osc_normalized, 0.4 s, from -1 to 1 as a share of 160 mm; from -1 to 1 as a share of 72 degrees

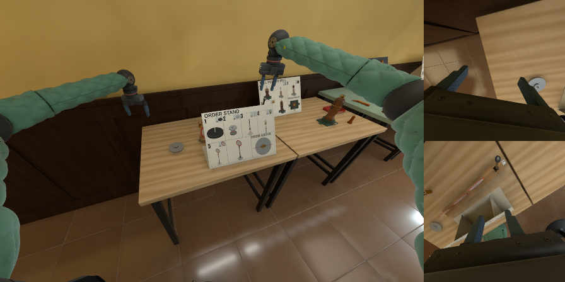R 953 -210 343, 0 0 -100, 1 -100 0, 45. L 880 539 183, 0 0 -100, 0 -100 0, 110. Camera 150 11 616, 76 8 -64, 10 -100 0

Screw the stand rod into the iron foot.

[0.428, -0.133, -0.276, 0.002, 0.000, 0.009, 0.18, 0.003, -0.001, -0.002, 0.000, 0.000, 0.000, -1.00]
